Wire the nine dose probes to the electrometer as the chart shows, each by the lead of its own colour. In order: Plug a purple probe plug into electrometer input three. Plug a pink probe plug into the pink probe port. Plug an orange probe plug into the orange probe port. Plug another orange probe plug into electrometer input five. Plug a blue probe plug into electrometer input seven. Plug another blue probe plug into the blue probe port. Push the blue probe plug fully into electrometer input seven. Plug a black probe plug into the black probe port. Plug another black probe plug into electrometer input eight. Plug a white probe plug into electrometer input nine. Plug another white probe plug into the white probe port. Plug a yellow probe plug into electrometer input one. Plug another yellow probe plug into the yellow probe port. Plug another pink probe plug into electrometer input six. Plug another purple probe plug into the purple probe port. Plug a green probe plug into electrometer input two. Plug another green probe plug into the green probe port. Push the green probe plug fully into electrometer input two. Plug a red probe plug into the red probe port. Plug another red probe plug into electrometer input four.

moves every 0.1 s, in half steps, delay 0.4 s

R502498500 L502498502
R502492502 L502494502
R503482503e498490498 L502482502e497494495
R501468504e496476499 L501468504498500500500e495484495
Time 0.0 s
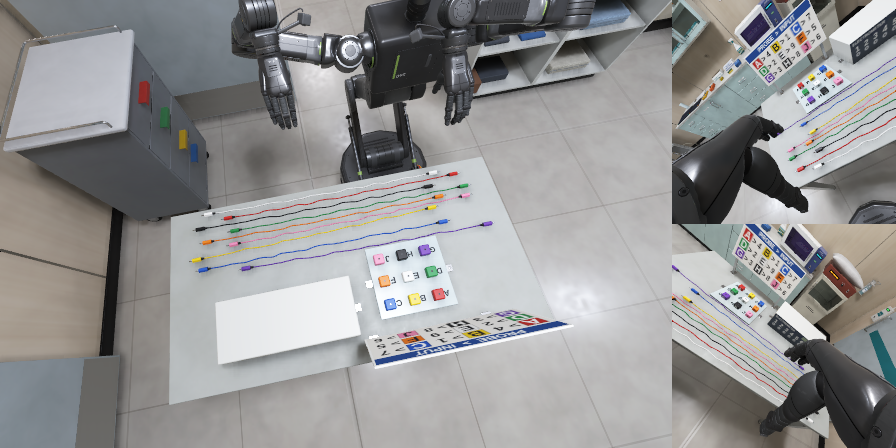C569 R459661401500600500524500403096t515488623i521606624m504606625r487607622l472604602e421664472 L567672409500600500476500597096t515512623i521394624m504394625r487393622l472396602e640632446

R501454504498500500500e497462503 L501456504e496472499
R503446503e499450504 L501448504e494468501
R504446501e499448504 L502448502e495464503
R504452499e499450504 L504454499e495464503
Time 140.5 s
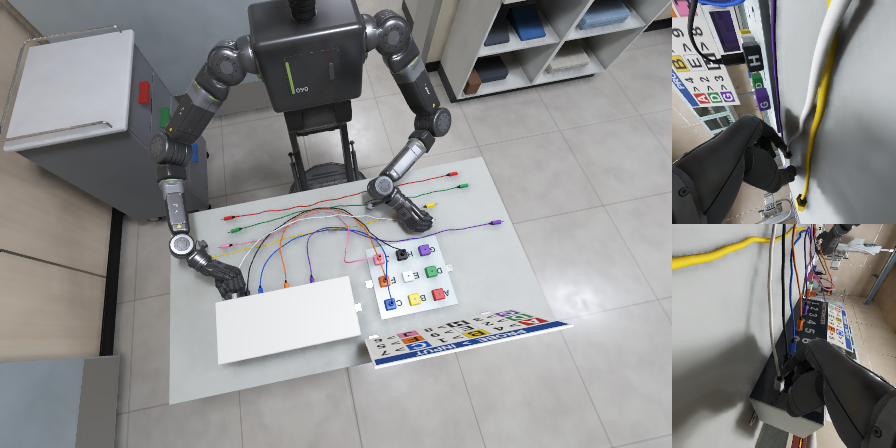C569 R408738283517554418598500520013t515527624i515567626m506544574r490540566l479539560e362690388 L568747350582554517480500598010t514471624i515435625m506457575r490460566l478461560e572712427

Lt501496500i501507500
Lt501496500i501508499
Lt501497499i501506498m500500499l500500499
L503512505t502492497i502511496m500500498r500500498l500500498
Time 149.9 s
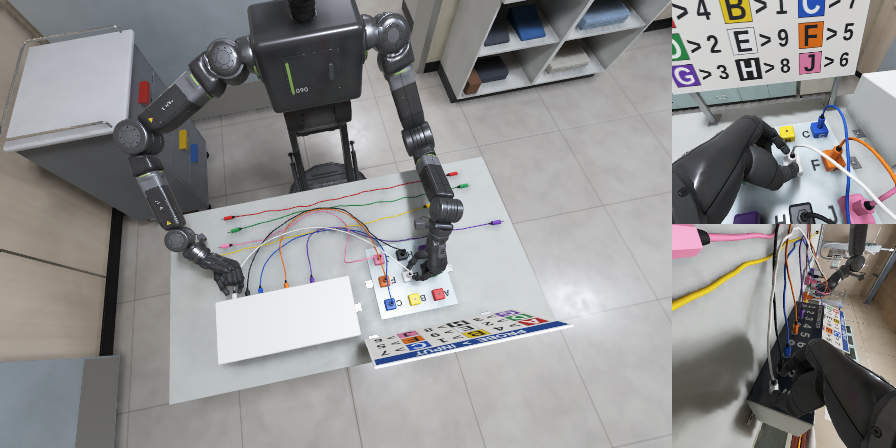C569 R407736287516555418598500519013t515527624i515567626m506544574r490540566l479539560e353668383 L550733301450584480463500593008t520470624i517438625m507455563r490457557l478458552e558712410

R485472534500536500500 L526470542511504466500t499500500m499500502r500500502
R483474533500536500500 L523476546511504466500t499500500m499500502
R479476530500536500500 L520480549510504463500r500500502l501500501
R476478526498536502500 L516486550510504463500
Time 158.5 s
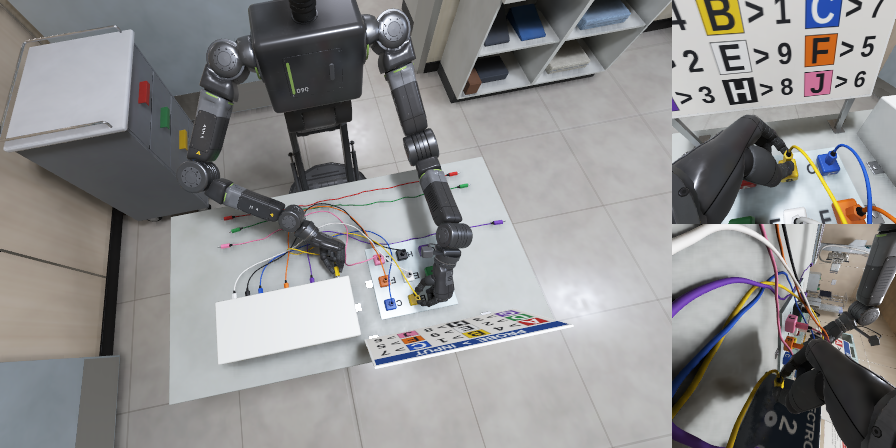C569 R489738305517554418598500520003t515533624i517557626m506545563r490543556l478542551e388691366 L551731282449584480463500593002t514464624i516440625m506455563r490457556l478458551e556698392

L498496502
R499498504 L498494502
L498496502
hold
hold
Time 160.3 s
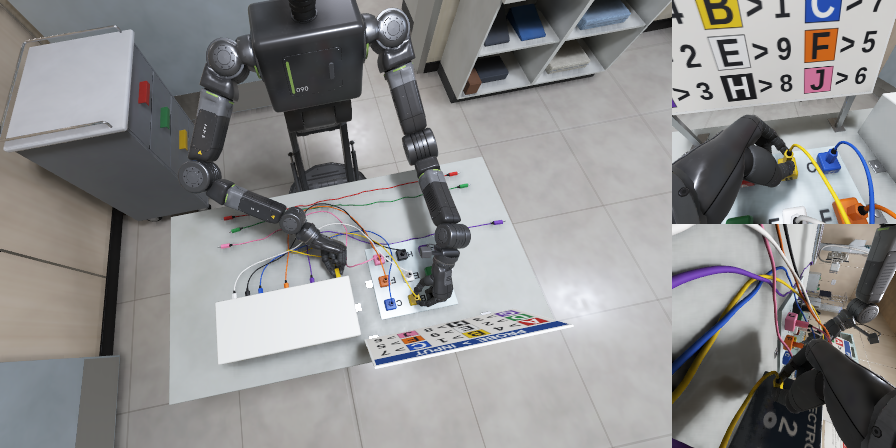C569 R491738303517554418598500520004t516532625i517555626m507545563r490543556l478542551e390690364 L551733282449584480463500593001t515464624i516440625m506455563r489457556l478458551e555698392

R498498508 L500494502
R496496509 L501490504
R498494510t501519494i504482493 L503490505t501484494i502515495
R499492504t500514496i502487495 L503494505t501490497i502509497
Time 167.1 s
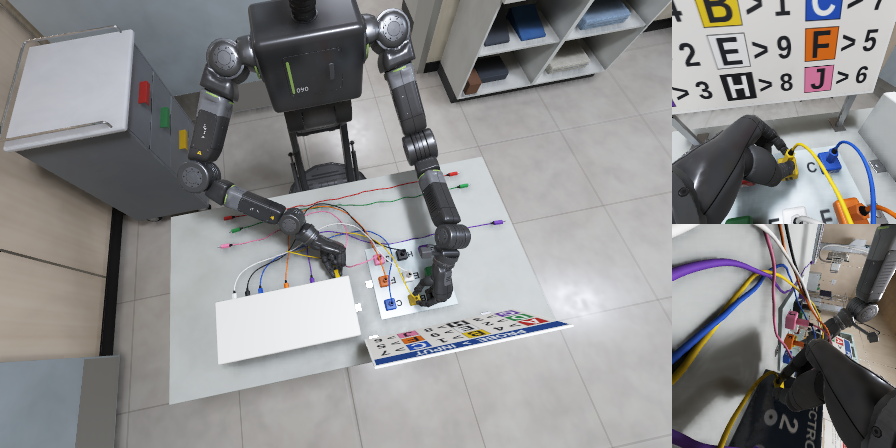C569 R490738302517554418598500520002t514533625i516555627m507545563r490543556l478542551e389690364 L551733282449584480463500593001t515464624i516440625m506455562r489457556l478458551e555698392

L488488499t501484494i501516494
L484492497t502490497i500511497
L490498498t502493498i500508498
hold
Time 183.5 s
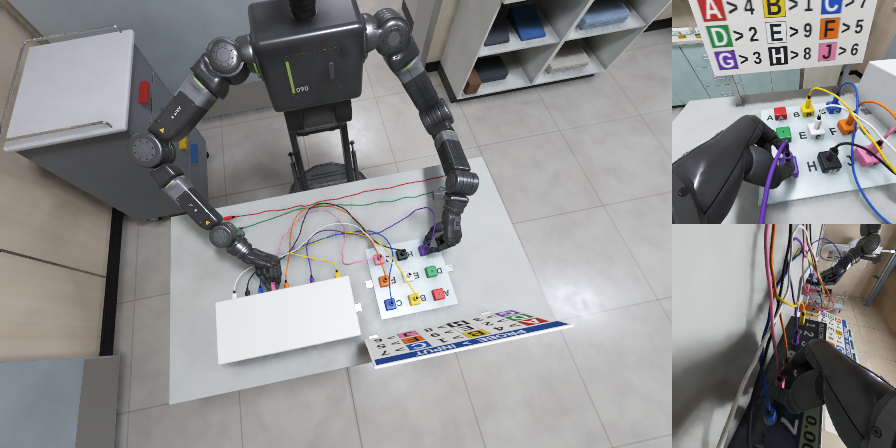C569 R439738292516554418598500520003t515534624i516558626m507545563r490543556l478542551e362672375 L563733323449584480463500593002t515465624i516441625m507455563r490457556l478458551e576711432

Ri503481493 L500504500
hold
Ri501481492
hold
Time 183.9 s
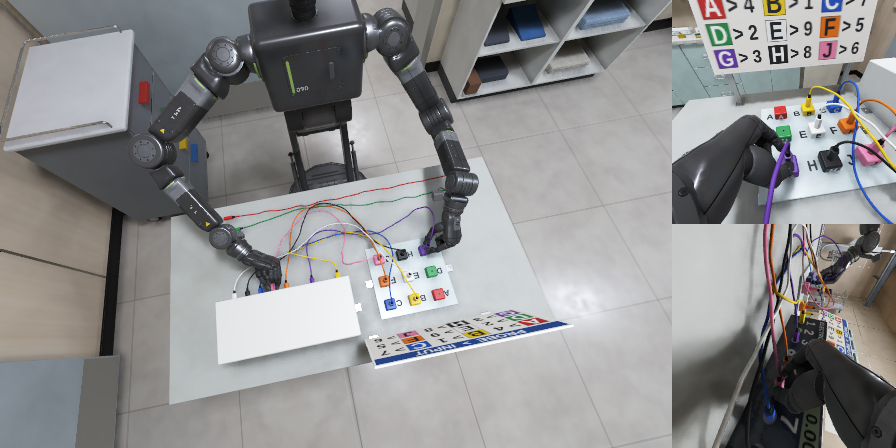C569 R439738290517554418598500520002t515534624i517557625m507545563r490543556l478542551e363672373 L563734323449584480463500593002t515464624i516441625m507455563r490457556l478458551e575711432

L500510500
L500514500
L500514500t502483494i503518494
hold
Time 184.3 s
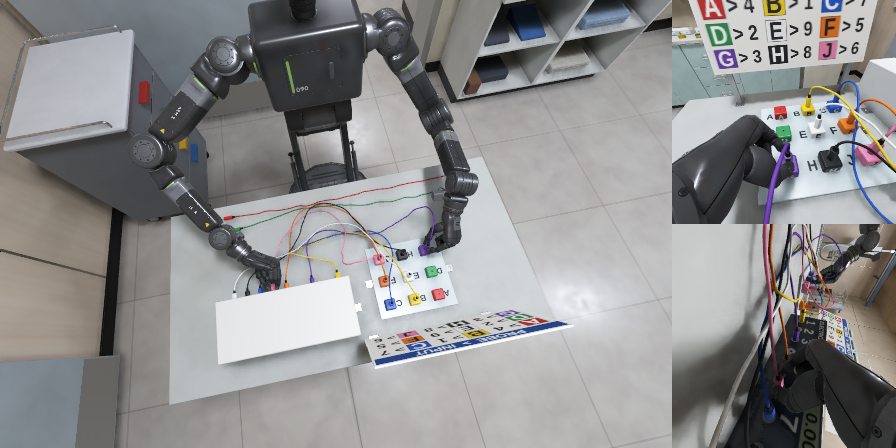C569 R439738290517554418598500520002t516535624i519557626m507545563r490543556l478542551e363672373 L563734323449584480463500593002t515465624i516442625m507455563r490457556l478458551e575711432

hold
hold
R501498486t501524490i504477490 L500512502t501478491i504522490
R500496482t504536482i507466481m500500501l500500501 L500518502t503467484i507533482m500500501r500500501l501501501
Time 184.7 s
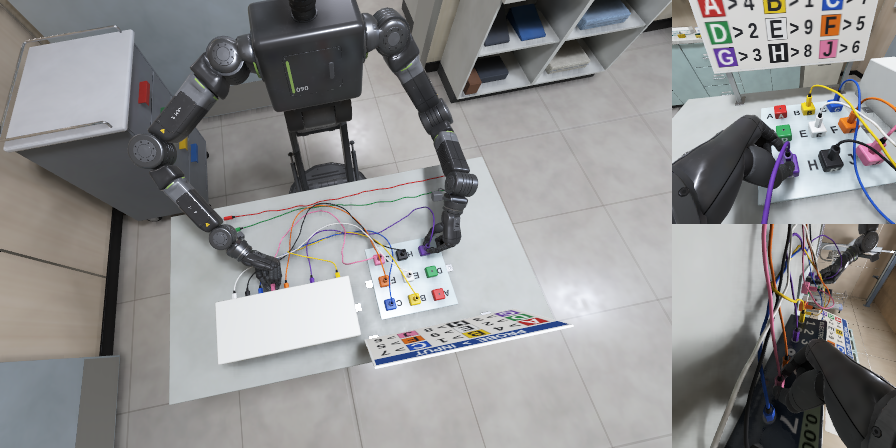C569 R439738290517554418598500520002t516534624i516557626m507545563r490543556l478542551e363672373 L563735323449584479463500593002t515465624i516442625m507455563r490457556l478458551e575711432

R501494476t504539479i508463478 L500524502t504463480i507537478
R502494470i508463477 L500530502t504462479r500501500
R501496467 L502536502m500500499r500500499
R501496465t503537480i508462476m500500499l501500499 L502538502i507537478l500499499
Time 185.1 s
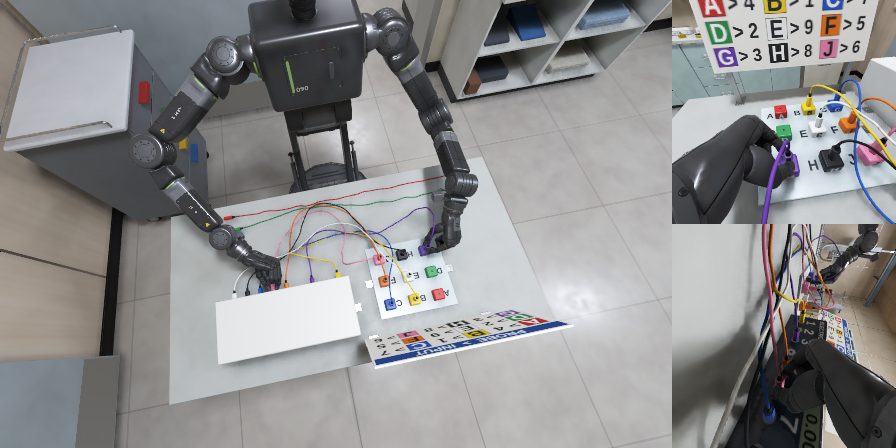C569 R439738290517554418598500520002t516534624i516557625m507545563r490543556l478542551e363672373 L564735323449584479463501593002t516465624i516442626m507455563r490457556l478458551e575711432

R501494465 L502536502t504464480i507539476
R500494469 L502538502
L502538502
R500494469 L502536502
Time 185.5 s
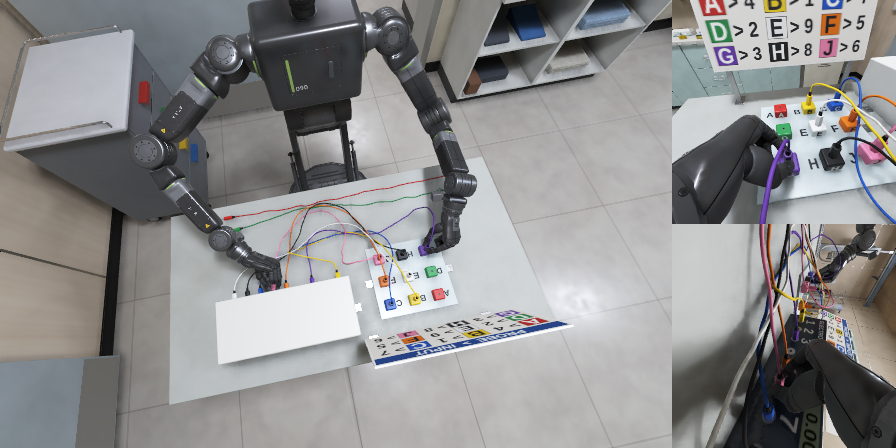C569 R439738289517555418598500520000t518536623i516557625m507545563r490543556l478542551e364671372 L563737323449583478463502593000t516463623i517442626m507455564r490457557l478459552e575712432

hold
hold
R500500490t500529486i506469484 L500512500t503472487i505531484
R500504508t500510497i502489496 L498492500t501490497i501511496
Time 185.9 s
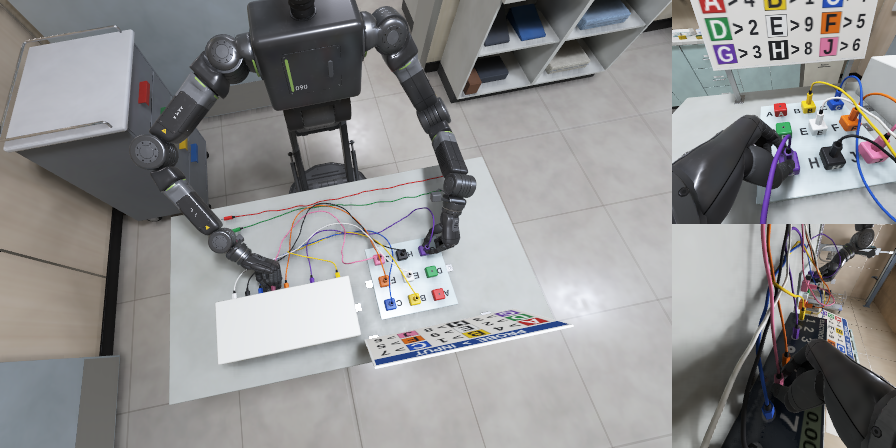C569 R439738288518555418598500521000t520536623i516557625m507545563r490543556l478541551e365671370 L564738323449583478463502593000t517463623i517441626m507455563r490457556l478458551e574712432

R499504514t501500500i500501500 L502484500t500501500i500499500
R498500518t501499500 L507482504t501501500
R497492524t501499499i500502500 L518478510t501501499i500498500
R494480527t501499499i500502500 L528480514498500498500t501500499i500498500
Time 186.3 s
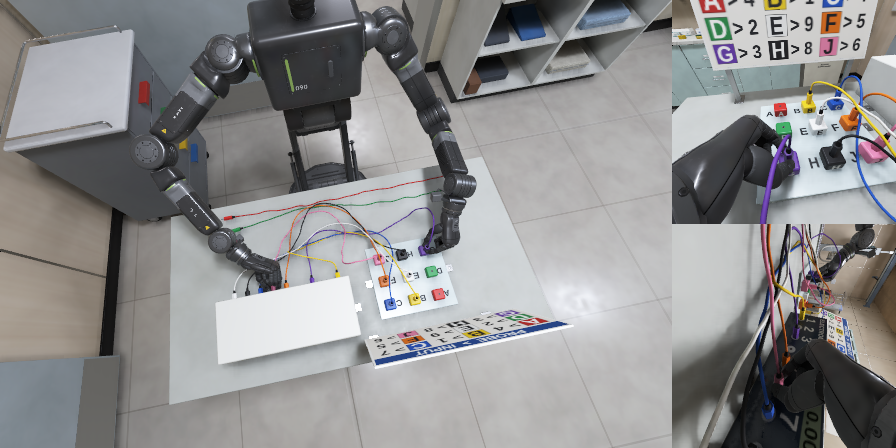C569 R439738288517555418598500520000t520536623i516557625m507545563r490543556l478541551e365671371 L563738323449583478463502593000t516463623i517441626m507455562r490457556l478458551e574712432

R495470532500506500500t500496500i500506500m500500502r500499501l500499501 L535480520502500490500t501504500i500494500m500501502r500501501l500501501
R493466533500514500500t497494501i499506500r500499502l501497503 L540478523506502483500t499506501i499495500m500501506r500500503
R492464539500524500500t496495501m499499507r500498506l500498505 L541474527507502475500r500501504l500501504
R489464543500530500500m499500506r500499504 L542474531510504470500t499504501m499500506r500503504l501503505
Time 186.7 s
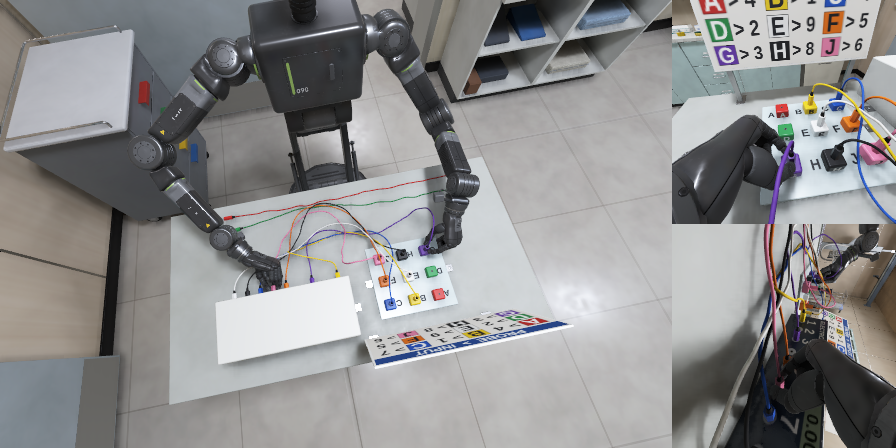C569 R439738290516554418598500520005t520533624i516559626m507545563r490543556l478541551e362671374 L565735323449584480463500593004t516466623i517440626m507455562r490457556l478458551e576711433

R484464546500532500500m500499504r500497504l500500503 L539476537511504466500i499499500m499500503r500502506l501502506
R480468547500534500500t499500500m500498504r500498503l500501503 L536476540512504464500
R478474545500536500500m500499504r500499503l500501503 L532480541512504464500m500500502r500500504l500499503
R476478544500536500500m500499503r500500502l501500502 L530482543509504465500m500500502l501500502
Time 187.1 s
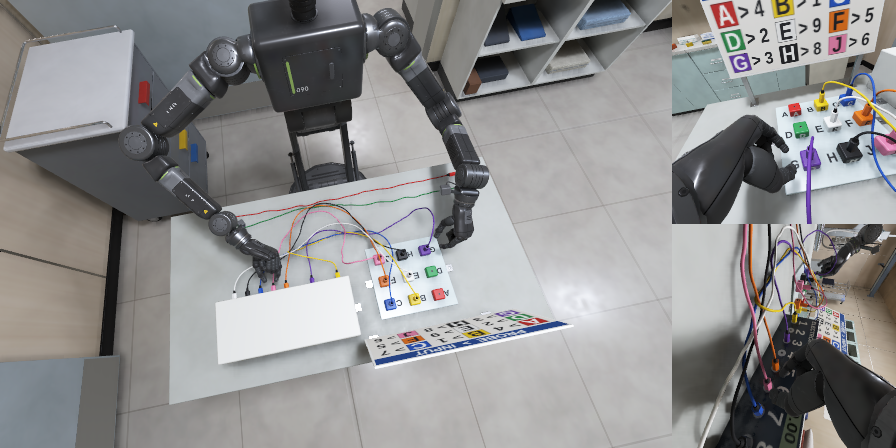C569 R437732296510554417599500512012t518529624i516565626m507545564r490542557l479539552e356669379 L573732327457589482464501593010t516470624i516435626m507456566r490458558l478459552e582707435

R475482542500534500500m500500502 L527486545509504465500m500500502r500500502
R473484541500534500500m500501502r500501501l501500501 L525486546512502464500m500500502
R471488541500536502500r500501501l500500501 L523488546512502464500m500500502
R469490539500536502500r500501501 L521490547511504466500m500500502
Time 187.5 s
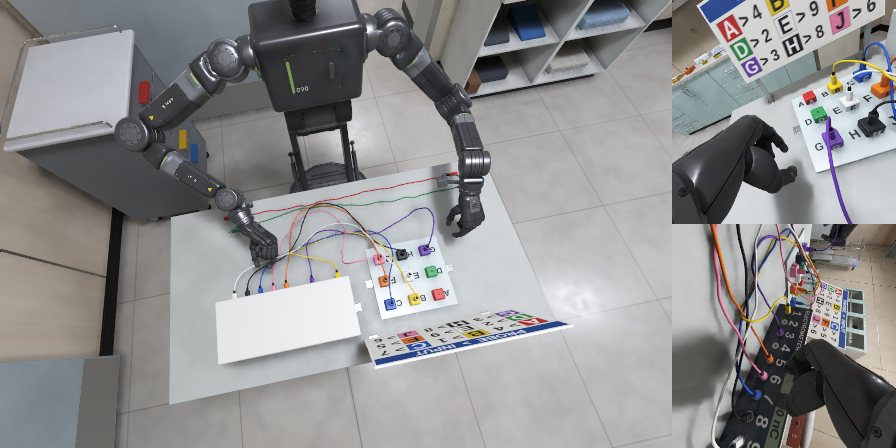C569 R432725307487555417599500484013t516527624i515566626m506543572r490539563l478540558e352670387 L583726336484598492467503594013t516473624i515433626m506456570r490460564l478461558e588701439

R469494539500534500500r500500501 L518494549511504466500
R467494538500534500500r500500501e502508500 L518494549512504464500
R466496538500536500500e507512495 L518496551512504464500
R466498536500536502500 L516498550511504466500
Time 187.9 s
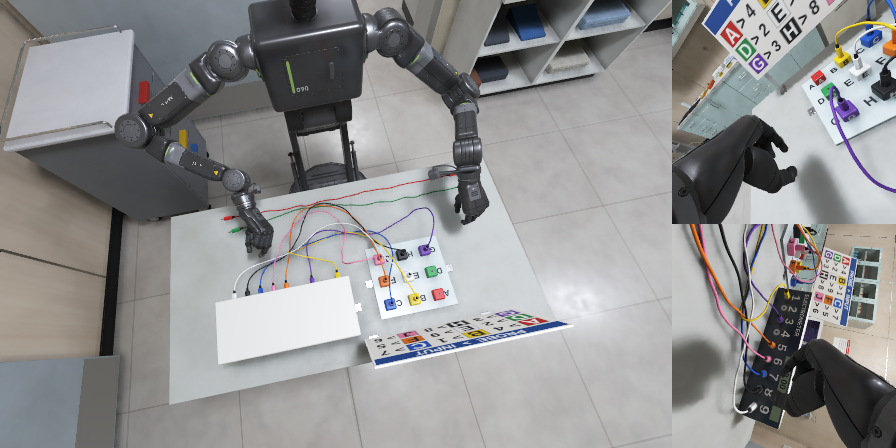C569 R426722316466555423592500460013t516527624i515566626m506543574r490540565l479540559e350671390 L589724346511599499470504595013t516473624i515433626m506456573r490460566l479461560e593696444

R466502536500536502500 L516500552511502466500
R466504536500536500500 L516500552512502464500
R462506535500536500500 L516504552512504464500
R462508535500534502500 L515508554512504464500
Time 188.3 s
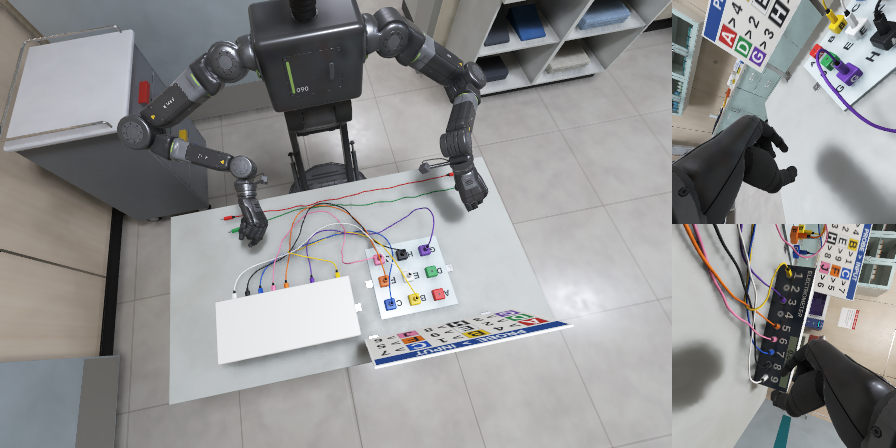C569 R419720324450555433580500441013t516527624i515566626m506544574r490540566l479539559e350673391 L594723356533594505474504596013t516473624i515433626m506456574r490460566l479461560e597691451

R462512535500534502500 L514510558511502466500
R463516531500532500500 L513514556511502468500
R468520524502528500500 L511518547510502471500
R475522519502522500500 L506520538507502475500
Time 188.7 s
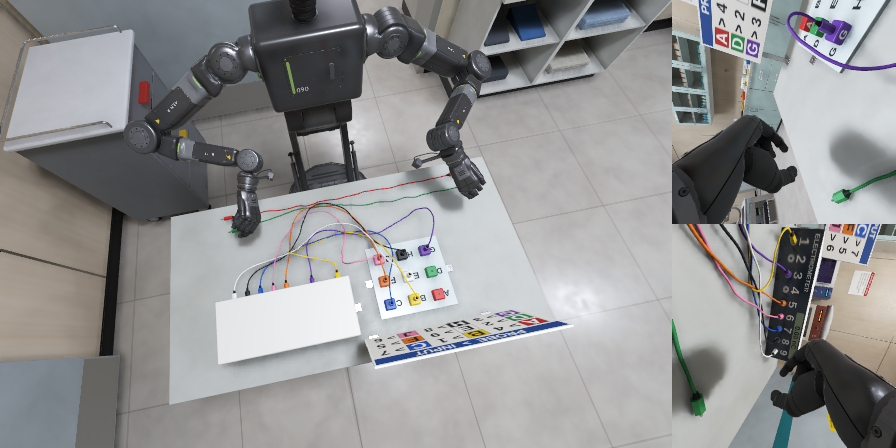C569 R411721333435555448562500422013t516527624i515566626m506544574r490540566l479539559e352677391 L598722367557581511477503597013t516473624i515433626m506456574r490460566l479461560e600686457

R485520511500516500500 L505522526506502483500
R491518506 L503520513504502491500
R498512502500504500500 L501512504
hold
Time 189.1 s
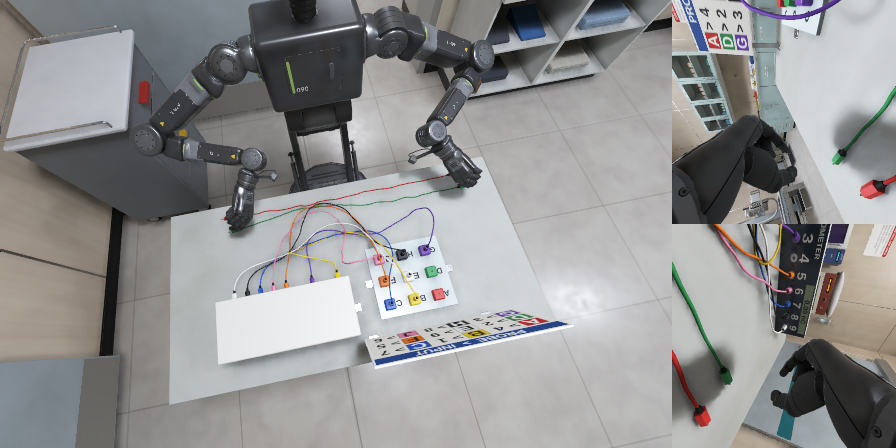C569 R402725341423555467540500408013t516527624i515566626m506544574r490540566l479539559e353681392 L602725381577562515480501598013t516473624i515433626m506456574r490460566l479461560e601682463

R500500498
hold
hold
hold
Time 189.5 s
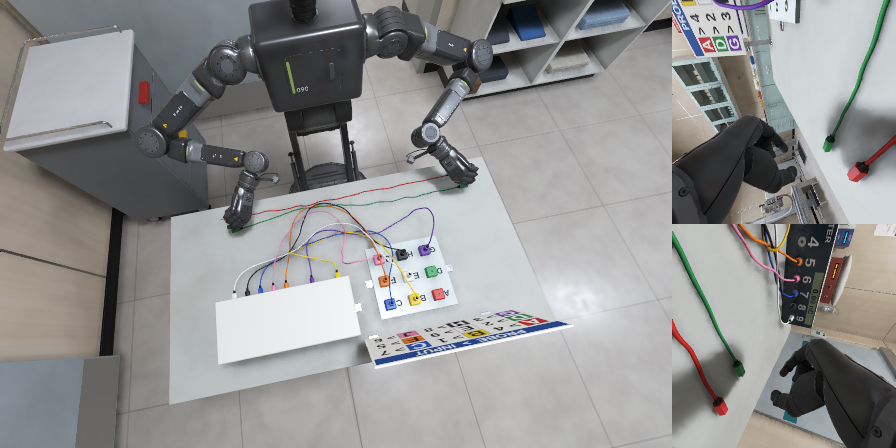C569 R399728343421555472533500406013t516527624i515566626m506544574r490540566l479539559e354683392 L603728384582555516481500598013t516473624i515433626m506456574r490460566l479461560e600683465

R498500498 L501500496
R499500496
R499500496 L499500496
hold
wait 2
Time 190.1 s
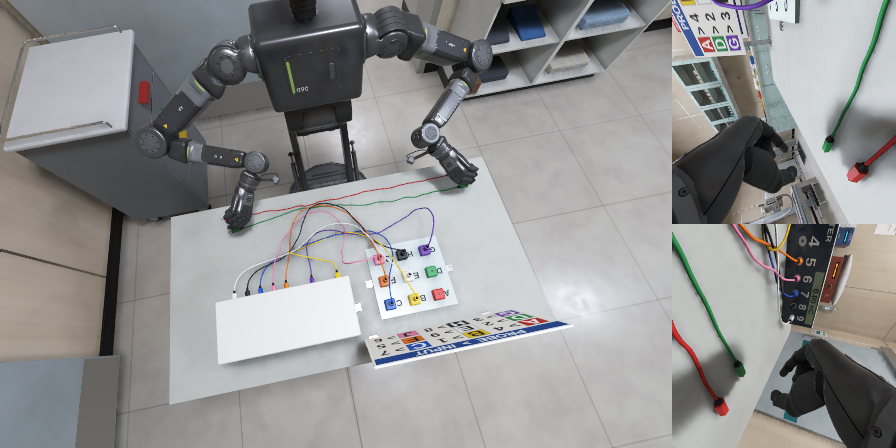C569 R399728343421555473532500405013t516527624i515566626m506544574r490540566l479539559e354683392 L603728384582555516481500598013t516473624i515433626m506456574r490460566l479461560e600683465

R500514498 L500514500
R500532498 L500532500
R500548498e508514500 L500548500
R500554498500498500500 L500556498500502500500
R502552498 L498554498
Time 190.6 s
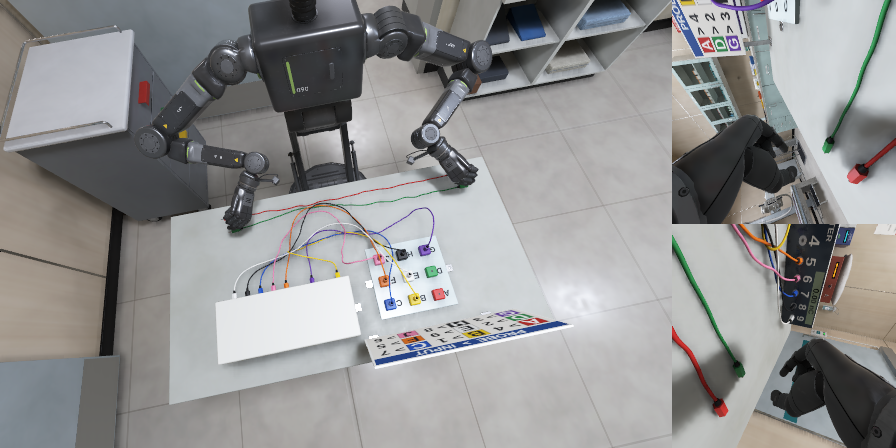C569 R399728343421555473532500405013t516527624i515566626m506544574r490540566l479539559e354683392 L603728384582555516481500598013t516473624i515433626m506456574r490460566l479461560e600684465

R502548500 L498548500
R500538500 L500536500
R498526498t500503500i500497500 L500526500t499497500i500504500
R498518498t499505500i500494500 L500518498t499495500i500506500
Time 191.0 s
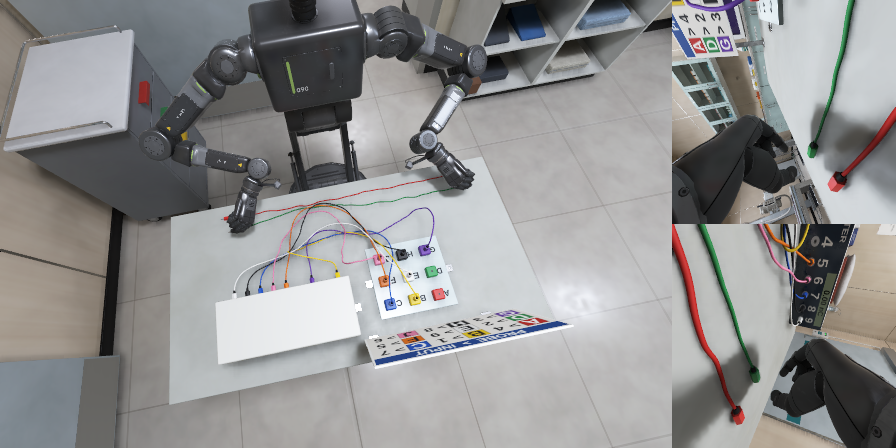C569 R399738343421554473532500405013t516527624i515566626m506544574r490540566l479539559e356686392 L603738384582555516481500598013t516473624i515433626m506456574r490460566l479461560e597688465

R500514498 L500514498i500506500
Rt499505500i500494500 Lt500496500i501507500
R500506500t501505500i501494500 L500508500t501496500i501507500
R500508500t501505500i501493500 L500510500502500500500t500496500i501508499
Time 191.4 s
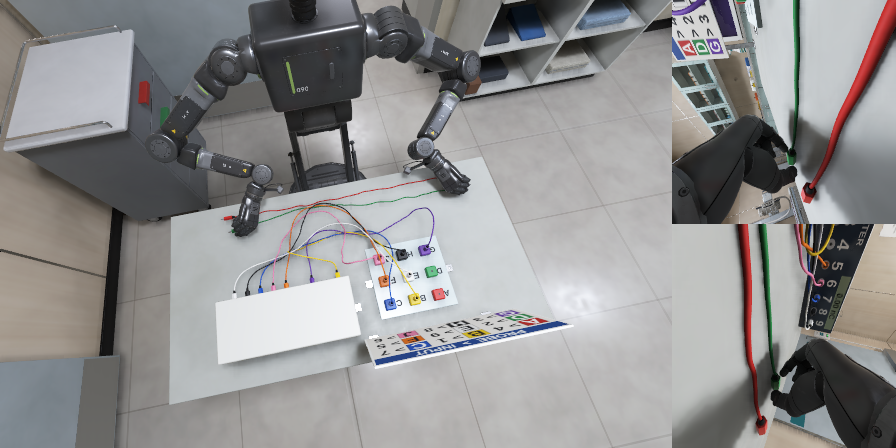C569 R400745343421554472533500406013t516527624i515566626m506544574r490540566l479539559e358690393 L603745384582555515482500598013t516473624i515433626m506456574r490460566l479461560e595692466

Rt501502499i501494498 L500510502t501500500
Rt502508497i502490496m500500498r500501498l500500499 Lt501494498i502509497r500500499l500500499
Rt502513495i503485494m500500497r500500497l500500497 Lt502489496i503515495m500500497r500500497l500500498
Rt502514496i503483494l501500497 Lt502485495i503518493l501500497
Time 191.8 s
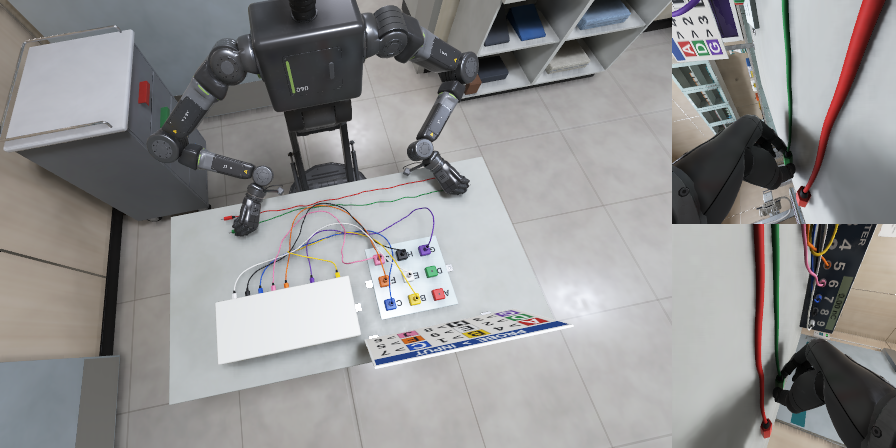C569 R400747343421554472533499406005t514533625i515561626m506544574r490540566l479539559e358691393 L603747384583554515482501598005t514468624i515439627m506456574r490460566l479461560e594693466

Rm500500497r500500497 Lm500500497r500500497
Rm500500497r500500497l501501498 Li503519493m500500497r500500497l501499497
Rm500500497l500500498 Lm500500497
R500506502t502513496i503482494m500500497r500500497l500500498 L499508504t502486496m500500497r500500497l500500498
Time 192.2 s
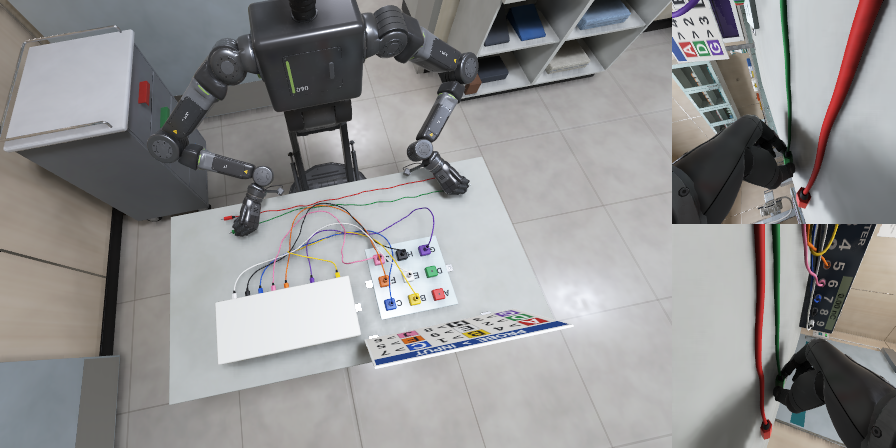C569 R400747342421554471533498406003t515534624i515560626m506544573r490540564l478539558e358691393 L603747383583554514482501598003t515466624i515440627m506456574r490460565l479461559e594694466

R502496502t502514495i503481493m500500497l500500498 L498496500t502485495i504520492m500500497r500500497l500500498
R508484502504498501500m500500497r500500497l500501498 L497480495503500505500m500500497l500500498e511484494
R519466496502492500500m500500497r500501497l500501498 L496460481498500510500i503519493m500500497r500499497l500499498e515480487
R535458491500486500500t500511497i502488496m500500497l500501498 L495448464494498517500t500489497i501513496m500500497l500499498
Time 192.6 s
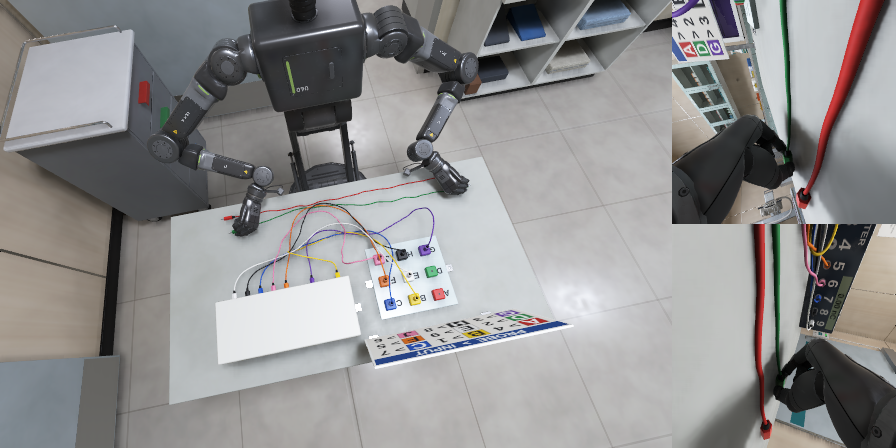C569 R400747342421554471533498406002t515535624i515560626m507544569r491540561l479540555e358691393 L603747383583554514482501598002t515465624i515440626m506456569r490460561l479460555e594694466

R550458488500478500500t499507498i501493498m500500497 L492444449492496527500t499493498i500508498m500500497
R563462485500470500500m500501498r499502499l500501499 L488444438491496533500m500499498r500499499l500499499
R567470483500466500500e508492479 L486450432490496537500r499498500
R569474482500464500500 L484456429490496537500
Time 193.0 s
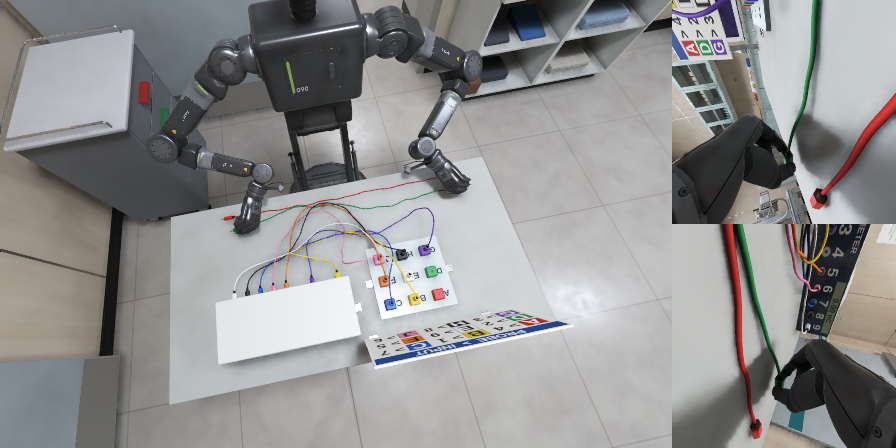C569 R403743342422554469537500407002t516534624i516558626m507544566r491540557l479541552e358690393 L603742381580558514482501598002t516466624i516443626m506456566r490460558l479460553e596691465

R568480479502464500500 L484460431488498536500
R567484481502464500500 L483466433488498536500
R565486483500464498500t499508497i501491497m500499501 L483470433488496536500
R565488481500464498500 L481472433490496537500
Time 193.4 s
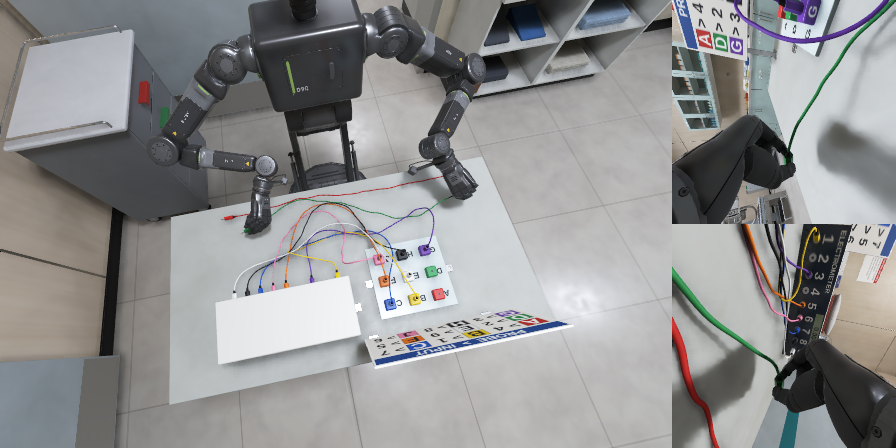C569 R416735338430554453556500417004t516533624i516559626m507545563r490542556l478542551e360689389 L599732368563577512478502598004t515467624i516442626m506455563r490458557l478459551e597690458

R564492479500466500500t500510497i502490497 L481474433490496537500
R562494478500466500500t500508498i502492498m500500499 L481478435488496536500
R562496478500464498500i501493498e509488477 L479482434488496536500
R562498476500464498500i501492497e509486475 L477484434488496536500
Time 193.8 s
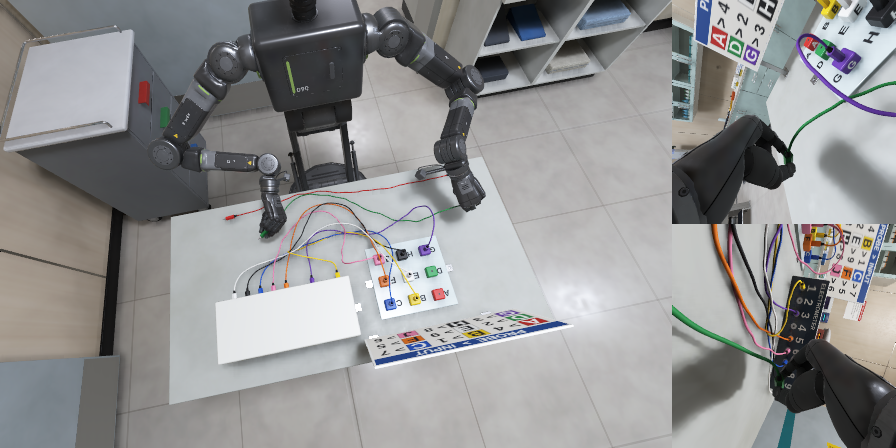C569 R432732334445555436576500435003t515533624i516558626m507545564r490542556l478542551e362688385 L595725353540591507475504597004t515467624i516442626m506455563r490457557l478459551e595694448

R561500474500464500500t500510497i501490496e513488476 L477486436489496534500
R561500472500464500500t501512496i502489496e515490477 L475488435489496534500
R561504472500464498500t501514496i502488496e515490477 L471492435488496536500
R560506470500464498500t501515495i502486495e520490474 L469496434488496536500
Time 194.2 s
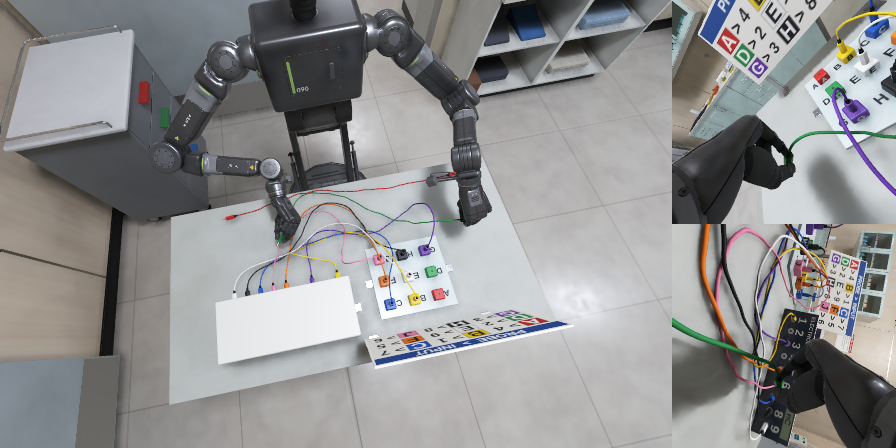C569 R446731328463554424590501457003t515533624i516558626m507545563r490542556l478542551e365687381 L590722339513599500471503596004t515467624i516442626m506455563r490457557l478459551e592697437

R561508464500464498500t501516494i502484494e523488470 L466502436488496536500
R559512461500466498500e527488469 L462508437488496536500t501491497i502509497m500500501
R554516456500466500500t501516495 L459516440489496534500
R547520453500466500500m500501500 L458524446489496532500
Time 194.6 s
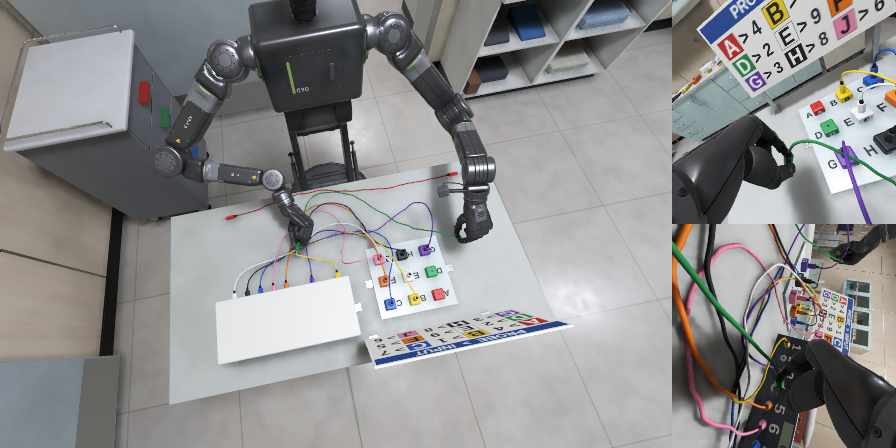C569 R460732322484554418598501482002t515534624i516558625m507545563r490542556l478542551e368685376 L583720324487599493468503595004t515467624i516442626m506455563r490457557l478459551e586700426

R537518452500472498500 L460532459490496529500t500489497i501510497r500500499
R524514456500480498500 L465534470491498523500t500491498i500508498m500500499
R513508466500488500500t500513495i502487495r500501499 L479532485495498513500
R507502475t500508497i501491497 L489526496
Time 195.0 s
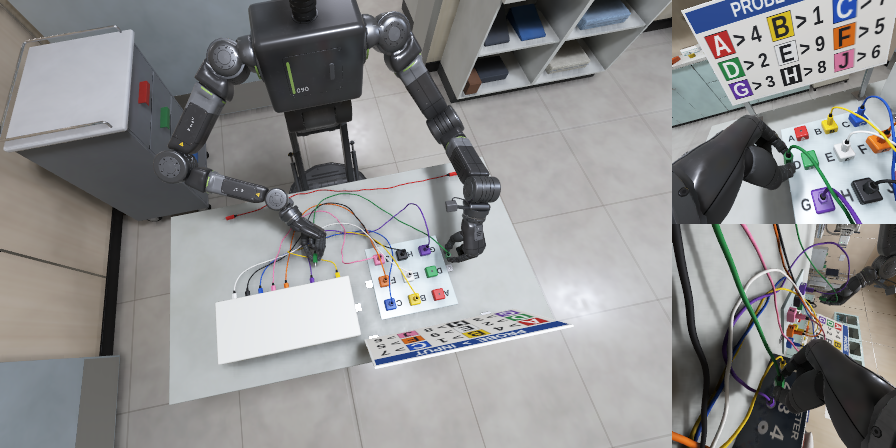C569 R472735314503554416600501504002t515534624i516558625m507545563r490542556l478542551e374683369 L575722311464592486465501594004t515467624i516443626m506455564r490457557l478459551e578702416

R503500486t500507498i501493498 L496516501m500500501
Rr500500501
Rm500499501
hold
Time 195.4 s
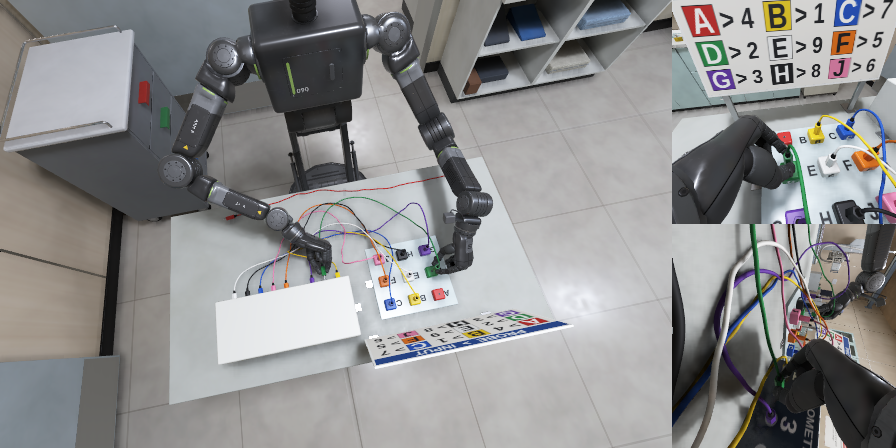C569 R479738303516555418598500520003t515534624i516558625m507545563r490543556l478542551e380681364 L567730304449584480463500593004t515467624i516442626m506455563r490458557l478459551e572705412

hold
hold
R499496504 L499496504
R499496506
L499496504
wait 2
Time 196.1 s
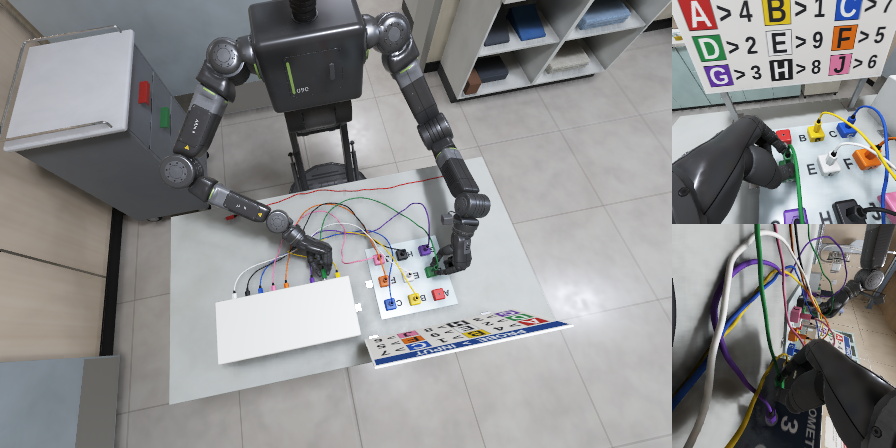C569 R479739302516555418598500520003t515534624i516558626m507544564r490543557l478542551e381680363 L567731304449584480463500593004t515467624i516442626m507455564r490458557l478459551e571706413

hold
R502500498 L498500502t501491497i502509496
R505500495t500508498 L497504504m500500499
R504498493i501492497m500501499 L499508504t501490497
R502496490r500500499 L500508502i501509497
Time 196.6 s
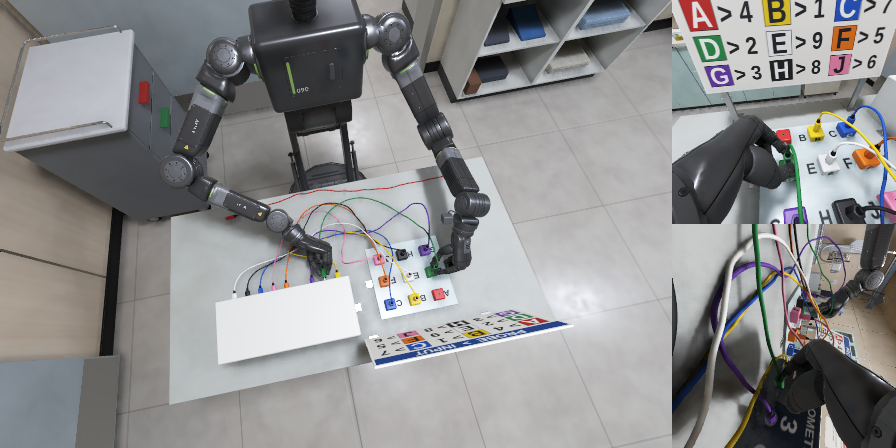C569 R479738303516555418598500520003t515534624i516558626m507544564r490543557l478542551e381680363 L567731304449584480463500593004t515467624i516442626m507455564r490458557l478459551e571706413

R500496490 L500506502i501509498
R500498492 L498506502
R499498496 L498504502
Li502510497
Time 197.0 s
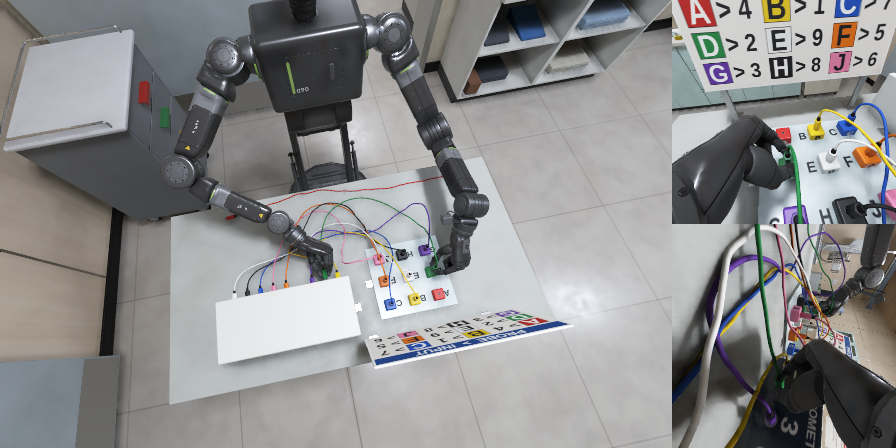C569 R480739301516555418598500520003t515533624i516558625m507545563r490543557l478542551e382680362 L567732305449584480463500593003t515467624i516442626m507455564r490458557l478459551e571706413

L500504502t501488497i502512496r500499499
Lt501486496i502514495
Lt501484495i502516494
Lt501483494i502517493
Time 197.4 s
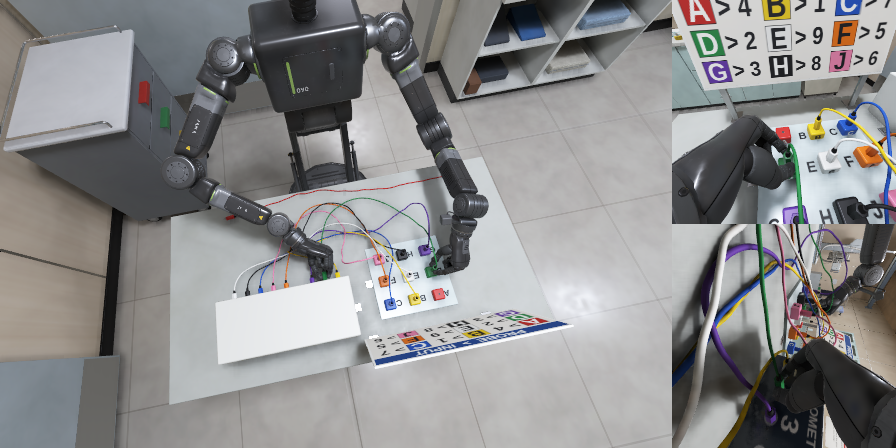C569 R480739300516555418598500520003t515533624i516558625m507545563r490543556l478542551e383680362 L567733304449584479463500593003t515467624i516442626m507455563r490458557l478459551e571707413

R500498498 Lt501481493i503519492m500500499
R500496490 L499510504
R502494480t500510497 L499518504
R500494482t501512496i502491497 L497516504
